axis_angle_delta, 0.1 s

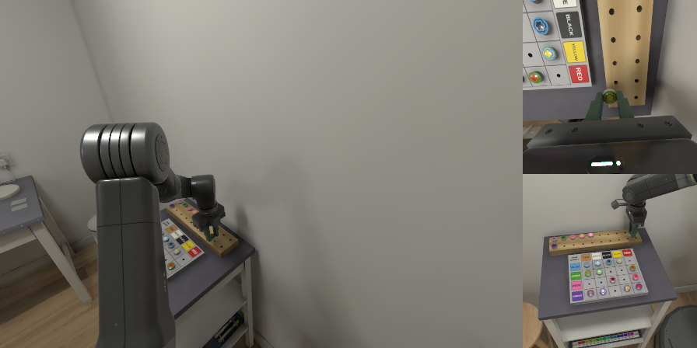R 430 -390 81, 0 0 -100, 1 -100 0, 25. Camera -108 -70 685, 58 -65 -49, -75 -67 0

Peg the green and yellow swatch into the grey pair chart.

position: 2.3 4.4 0.0; rotation: 0.87 -0.49 0.03 0.2; gripper: 0.0
